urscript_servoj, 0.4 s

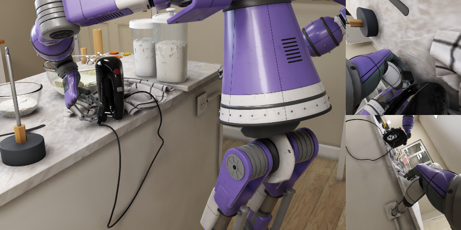R joints -11 76 -29 119 48 15 -34, 333 -224 906, 64 16 -75, 30 85 43, 96, tips 15 -12 123, 21 106 124, 4 106 125, -13 107 122. L joints 80 58 -94 76 104 -94 120, 343 314 899, -30 -72 -62, 55 -67 51, 32, tips 15 -22 124, 23 -66 124, 7 -72 125, -10 -43 56. Torso joints 516. Base. Camera -821 746 1346, 80 -49 -36, -53 -85 -2
servoj([-0.1835, 1.3235, -0.4986, 2.0693, 0.8460, 0.2635, -0.5875]) # right
rq_move(0) # right
set_thumb([0.015, -0.012, 0.123]) # right
set_index([0.021, 0.106, 0.124]) # right
set_middle([0.004, 0.106, 0.125]) # right
set_ring([-0.013, 0.107, 0.122]) # right
servoj([1.3889, 1.0194, -1.6463, 1.3333, 1.8237, -1.6417, 2.0898]) # left
rq_move(169) # left
set_thumb([0.015, -0.022, 0.124]) # left
set_index([0.023, -0.066, 0.124]) # left
set_middle([0.007, -0.072, 0.125]) # left
set_ring([-0.010, -0.043, 0.056]) # left
set_torso([0.516])
set_base([0.000, 0.000, 0.0000])

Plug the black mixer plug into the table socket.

servoj([-0.1867, 1.3248, -0.4945, 2.0712, 0.8487, 0.2639, -0.5899]) # right
set_middle([0.004, 0.107, 0.125]) # right
servoj([1.4605, 1.0799, -1.6796, 1.3930, 1.8468, -1.6751, 2.0950]) # left
rq_move(209) # left
set_thumb([0.016, -0.035, 0.121]) # left
set_index([0.023, -0.064, 0.124]) # left
set_middle([0.006, -0.062, 0.121]) # left
set_ring([-0.010, -0.042, 0.056]) # left
